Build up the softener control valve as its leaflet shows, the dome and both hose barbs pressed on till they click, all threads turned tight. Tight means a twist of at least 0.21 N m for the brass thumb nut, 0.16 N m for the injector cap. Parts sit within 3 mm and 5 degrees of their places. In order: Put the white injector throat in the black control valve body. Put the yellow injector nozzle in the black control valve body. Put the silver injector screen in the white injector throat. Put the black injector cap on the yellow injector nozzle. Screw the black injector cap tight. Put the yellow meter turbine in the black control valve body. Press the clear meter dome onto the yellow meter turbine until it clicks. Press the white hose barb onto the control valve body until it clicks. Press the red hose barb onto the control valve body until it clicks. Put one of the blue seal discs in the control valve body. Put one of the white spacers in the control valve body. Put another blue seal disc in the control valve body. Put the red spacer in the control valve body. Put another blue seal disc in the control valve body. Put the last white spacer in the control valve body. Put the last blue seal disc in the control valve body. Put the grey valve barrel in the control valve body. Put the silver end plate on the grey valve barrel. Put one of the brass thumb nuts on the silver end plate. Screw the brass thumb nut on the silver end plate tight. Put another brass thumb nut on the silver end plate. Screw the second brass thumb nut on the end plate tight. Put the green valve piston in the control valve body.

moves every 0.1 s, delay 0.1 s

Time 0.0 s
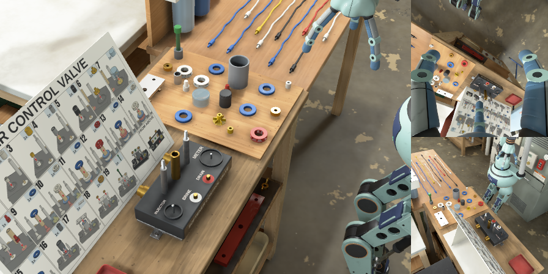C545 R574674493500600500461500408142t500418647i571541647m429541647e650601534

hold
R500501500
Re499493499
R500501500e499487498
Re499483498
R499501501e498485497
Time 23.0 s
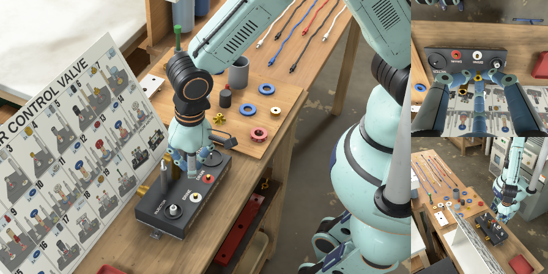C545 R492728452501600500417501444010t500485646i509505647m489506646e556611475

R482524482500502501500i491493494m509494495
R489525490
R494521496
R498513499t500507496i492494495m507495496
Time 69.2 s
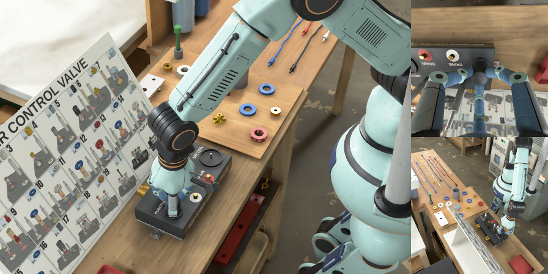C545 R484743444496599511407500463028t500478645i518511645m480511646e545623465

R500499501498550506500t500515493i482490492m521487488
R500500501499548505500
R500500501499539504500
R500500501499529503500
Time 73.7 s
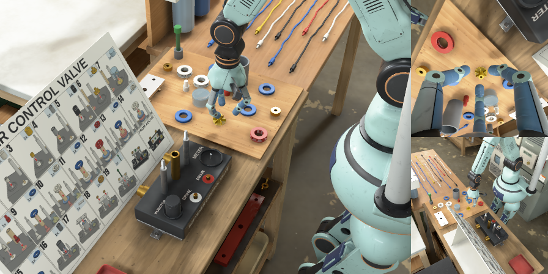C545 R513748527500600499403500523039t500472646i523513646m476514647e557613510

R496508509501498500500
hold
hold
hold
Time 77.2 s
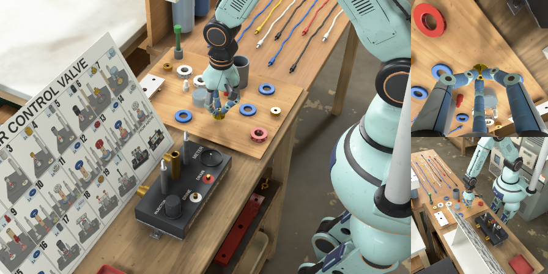C545 R512751529500600500402500520009t500489646i511507646m489506646e555614510

R494481461500489500500
R493483453500487500500
R493485450500486500500
R493487449500485500500
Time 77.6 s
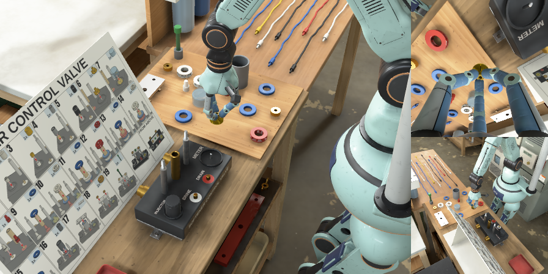C545 R509743512500600500400500503008t500489646i511507646m489506646e559609499

R494490449499485500500
R494493452499486500500
R495498464499490500500
R496502477499493500500
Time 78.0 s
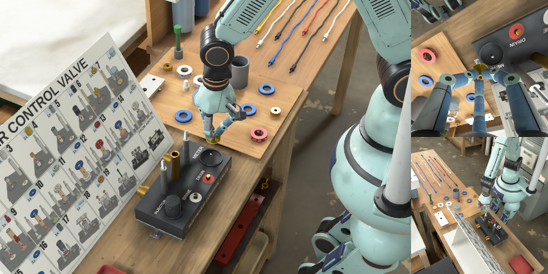C545 R507739493500600501401500484008t500489646i511507646m489506646e560608492

R498503489
hold
hold
hold
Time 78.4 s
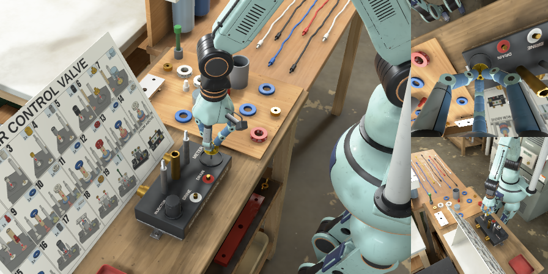C545 R506740486500600500403500477008t500489646i511507646m489506646e559608489

hold
R500504500
R499507499
R499508499500500499500i491494495m511496494
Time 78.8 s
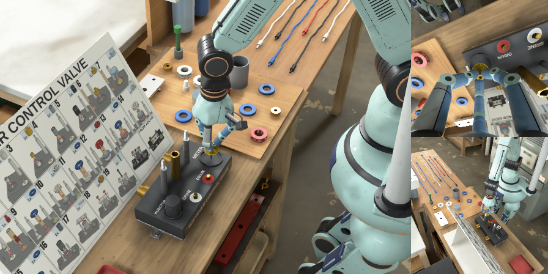C545 R506740486499600500403499478008t500489646i511507646m489506646e559608489

R500506500
R500506500
R500506500
R500504500
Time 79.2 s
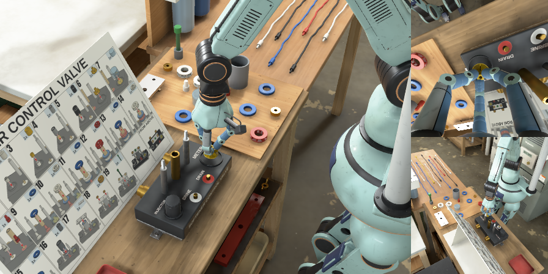C545 R506743486500600500403500478009t500489646i512506646m490506646e556610489

hold
hold
R500506500
R500511500i489495495m510494495
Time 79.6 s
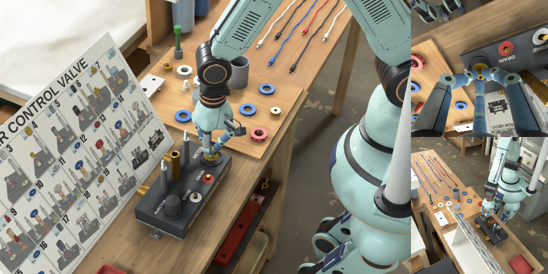C545 R506744486500600500403500478009t500489646i512506646m490507646e555611489

R500509500
hold
hold
R500500500t500506497i492496496m508496496
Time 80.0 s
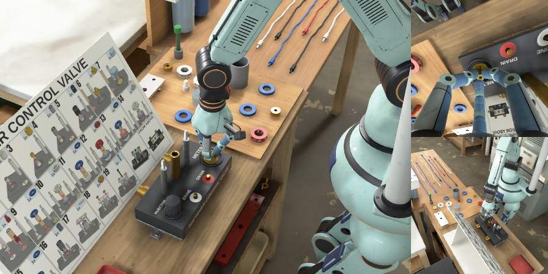C545 R506747486500600500403500478009t500489646i512507646m489506646e553612489

R500498500t500502499i497499499m503499499
R500495500t500499500i501500500m499500500
R500493500t500497500i503501500m497501500
R500493500t500495500i504502500m496502500
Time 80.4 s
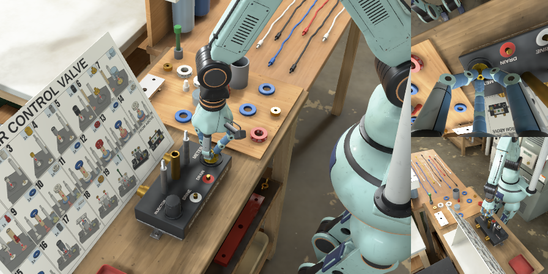C545 R506746486500600500403500478010t500489646i512507647m488507647e554612489

R500493502t500481499i515509499m485509499
R499491512501498500500t500472500i524514500m477514500
R498489524501496500500t500473500i522513500m477513500
R496491537500494500500
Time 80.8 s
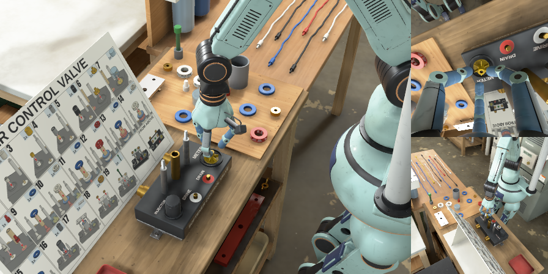C545 R505742489500600500403500476050t500466646i529516646m473516647e557609491

R495495546500493500500
R495499550500492500500
R496501551500492500500m499501500
R496503550501492500500
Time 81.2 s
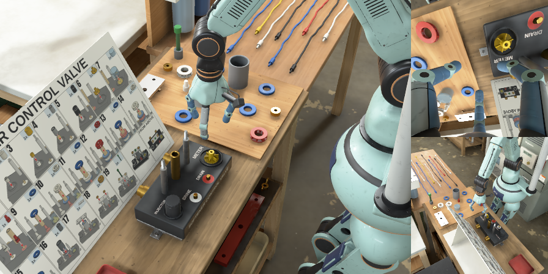C545 R503740509500600499406500465073t500455646i538522646m462522647e557611501

R495505550501492500500
R495506550501492500500
R495507550501492500500
R495509548501493500500
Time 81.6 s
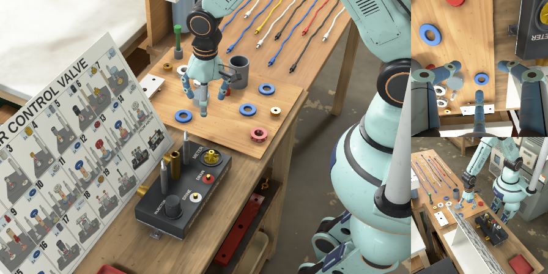C545 R502742528500600500411500455073t500455646i539522646m462522647e555614508

R496511545500493500500
R497512533500495500500
R498512521501497500500
R499508509
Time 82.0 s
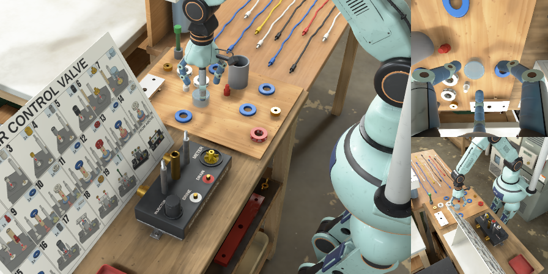C545 R500747548501600499416500446073t500455646i539522646m462522647e551622519

hold
hold
hold
R500507500500500501500t500505500i496498500m504498500
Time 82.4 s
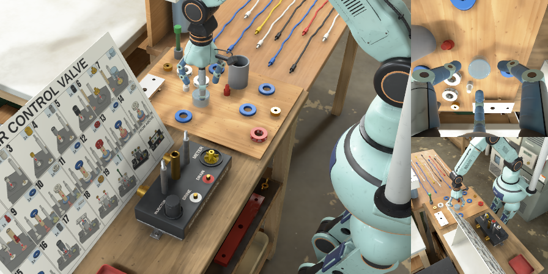C545 R499749549501600500416500446073t500455646i539522646m462522647e550622520

R500514500
R500516500i496498500m505497500
R499514500t500505500i496498500m505497500
R500511500i496498500m505497500
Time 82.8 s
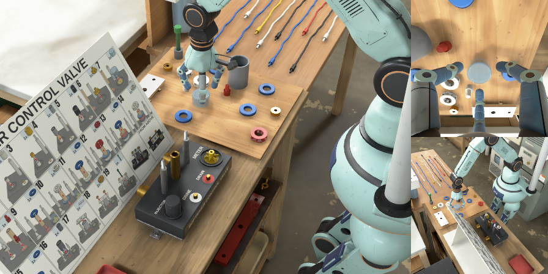C545 R499753549500600500416500446066t500460646i535520646m465520647e548625521

R500508500t500504500i496498500m505497500
Rt500504500i496498500m505497500
Rt500504500i496497500m505497500
Rt500504500i496497500m505497500
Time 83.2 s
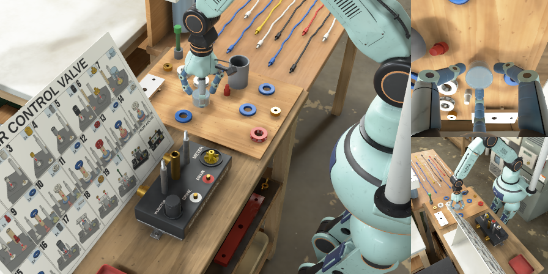C545 R499757549500600500416500446055t500464646i531518646m470517647e547627522

Rt500504500i496498500m505497500
Rt500504500i496498500m505497500
R500496500t500501500i499500500m502499499
R500492500t500506498i492495497m509495496
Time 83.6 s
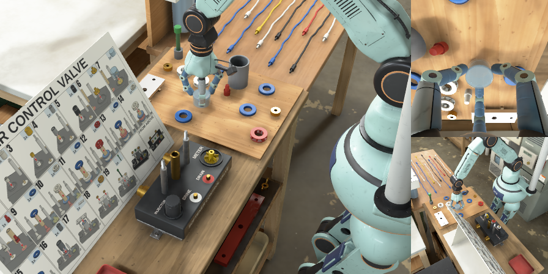C545 R499757549500600500416500446047t500468647i528516647m474515647e547627522

R500487500t500512496i484491493m517490492
R501482498t500517494i479488491m522487490
R502480489m521488490
R502481478
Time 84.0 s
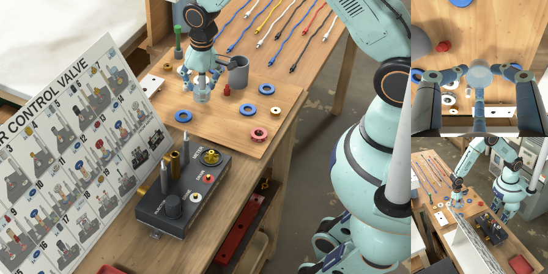C545 R500750549500600500416500446044t500469646i527515646m476514646e550622519

R503482465
R504483455
R504485450
R504487450
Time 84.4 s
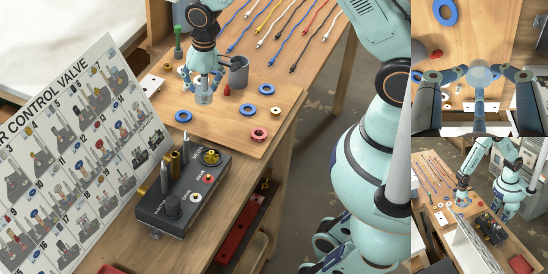C545 R501743532499600500416500446044t500469646i527515646m476514646e555614508

R504490450
R505491450
R505492449
R505493449
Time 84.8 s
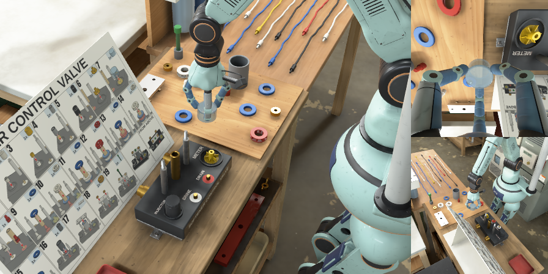C545 R503739513499600501416500446044t500469646i527515646m476514646e558610501

R504496450
R504499454
R503503465
R502507477
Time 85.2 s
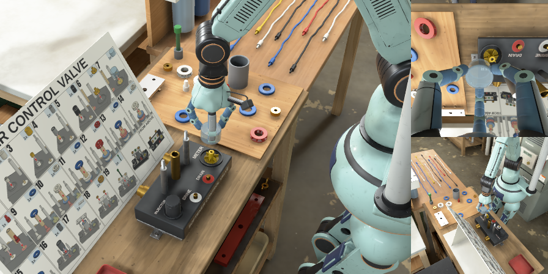C545 R505737492499600501416500446044t500469646i527515646m476514646e561607491

R500505489
R500502497
Rt500516494i480490492m519488491
hold
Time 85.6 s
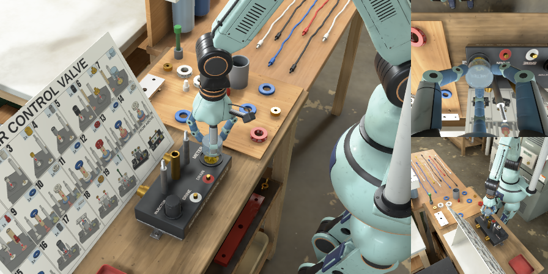C545 R505739486500600500416500446044t500469646i527515646m476514646e560608489

Rt500519492i476488489m523486488
R498503501499499499500t500525489i469483483m530482482
R497506502499499498500t500526488i468483482m531481480
R498507501499500498500m532481480
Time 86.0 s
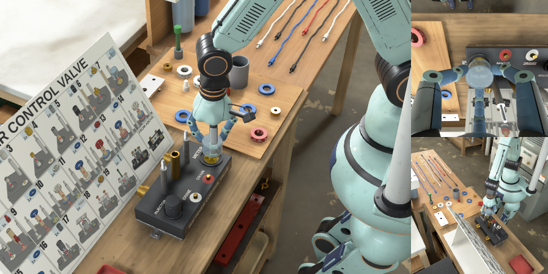C545 R505739486500600499416500445043t500470646i526515646m476514646e559608489

R500507500
R500508500t500525489i469482482
R500510500
R500511500
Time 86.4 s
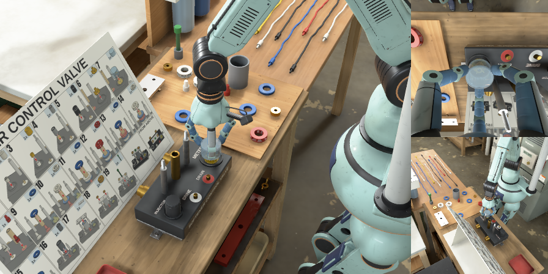C545 R505742486502600499416501445043t500470645i526515646m475514646e556610490

R500511500
R500510500
R500509500
R500509500m532482481
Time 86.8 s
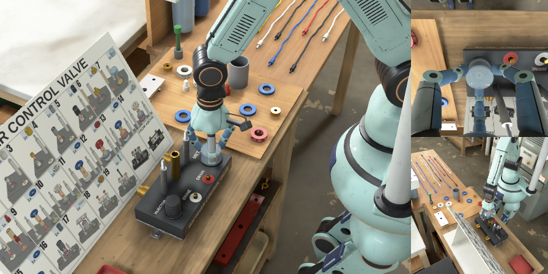C545 R505747486502600499416501445043t500470646i526515646m476514646e553613489

R500512500
hold
hold
R500506500
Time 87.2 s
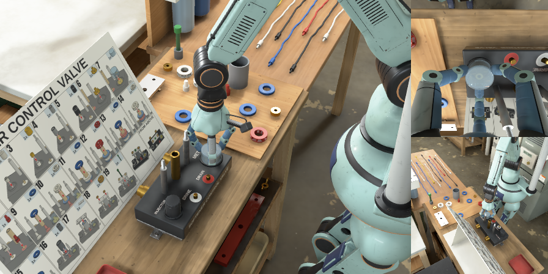C545 R505747486501600499416500445043t500470645i527515645m476514645e552613489

R500503500
R500500500
R500497500
R500497500
